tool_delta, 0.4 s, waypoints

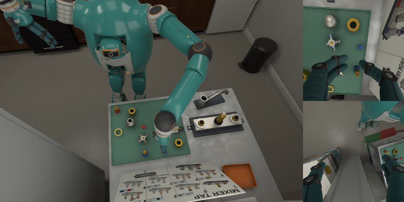R -484 489 572, 0 100 0, 99 0 -13, 126, tips 0 -75 146, 12 74 147, -12 74 147. L 35 766 232, -1 100 1, 14 1 -99, 25, tips 0 22 145, 12 -21 147, -12 -21 146. Base. Camera 877, -1 86 50, 100 1 0

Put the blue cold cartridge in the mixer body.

R500500500 L418522525499500500501t500501501i500499500m500500500 B500500500
